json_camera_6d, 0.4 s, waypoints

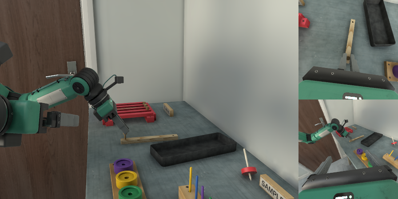R -197 38 510, 22 12 97, 98 1 -22, 110. L -83 100 925, 59 75 29, 16 25 -96, 12. Base. Camera 386, -2 -97 -26
{"right": {"position": [-0.197, 0.038, 0.510], "rotation": [0.037, -0.993, 0.113, 0.975, 0.011, -0.221], "gripper": 0.110}, "left": {"position": [-0.083, 0.100, 0.925], "rotation": [0.794, -0.607, -0.029, 0.157, 0.250, -0.955], "gripper": 0.012}, "base": [0.000, 0.000, 0.000]}

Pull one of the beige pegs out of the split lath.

{"right": {"position": [-0.198, 0.038, 0.510], "rotation": [0.036, -0.993, 0.113, 0.975, 0.010, -0.221], "gripper": 0.110}, "left": {"position": [-0.084, 0.107, 0.927], "rotation": [0.795, -0.607, -0.029, 0.157, 0.251, -0.955], "gripper": 0.000}, "base": [0.000, 0.000, 0.000]}
